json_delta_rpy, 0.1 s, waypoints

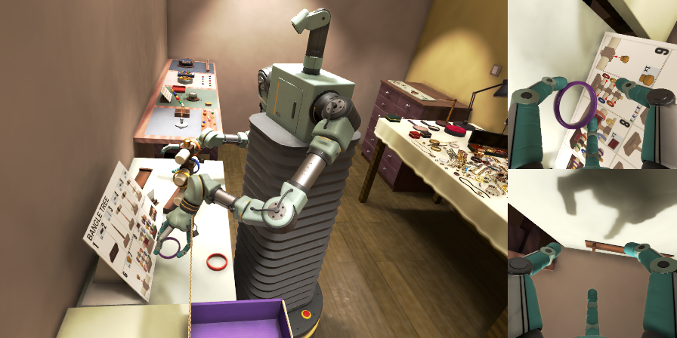R 394 -471 88, 62 -45 -64, 71 67 21, 104, tips 0 -60 147, 52 30 147, -52 30 147. L 578 124 101, 51 10 -86, 68 57 47, 82, tips 0 47 147, 44 -25 147, -43 -25 147. Base. Camera 768 931 890, -45 -74 -49, -88 46 11

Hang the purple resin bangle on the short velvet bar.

{"right": {"position": {"x": 0.0, "y": 0.2, "z": -0.3}, "rotation": {"roll": -0.1, "pitch": 0.0, "yaw": 0.0}, "thumb": {"thumb_x": 0.0, "thumb_y": -0.1, "thumb_z": 0.0}, "index": {"index_x": 0.2, "index_y": 0.2, "index_z": 0.0}, "middle": {"middle_x": -0.3, "middle_y": 0.2, "middle_z": 0.0}}, "left": {"position": {"x": -24.8, "y": -108.8, "z": 53.9}, "rotation": {"roll": -24.0, "pitch": 13.9, "yaw": -3.9}, "grip": 0.48, "thumb": {"thumb_x": 0.0, "thumb_y": 0.4, "thumb_z": -0.2}, "index": {"index_x": -11.1, "index_y": 3.6, "index_z": -1.1}, "middle": {"middle_x": 10.0, "middle_y": 3.0, "middle_z": -1.0}}, "base": {"forward": -0.3, "left": 0.7, "turn_left": 0.0}}
